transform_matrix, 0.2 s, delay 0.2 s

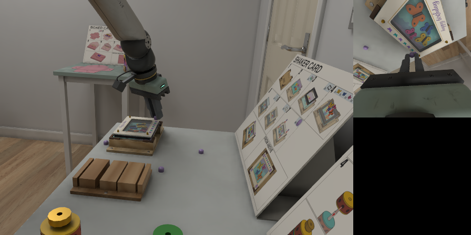R 589 -366 74, 31 -20 -93, 55 84 0, 13. Base. Camera -219 -504 342, 94 9 -32, 11 -99 5
matrix: -0.777 0.548 0.310 0.589 0.508 0.836 -0.205 -0.366 -0.371 -0.002 -0.929 0.074; gripper: 0.013
base: 0.000 0.000 0.000

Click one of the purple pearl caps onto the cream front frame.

matrix: -0.825 0.472 0.310 0.615 0.442 0.881 -0.168 -0.292 -0.352 -0.002 -0.936 0.086; gripper: 0.000
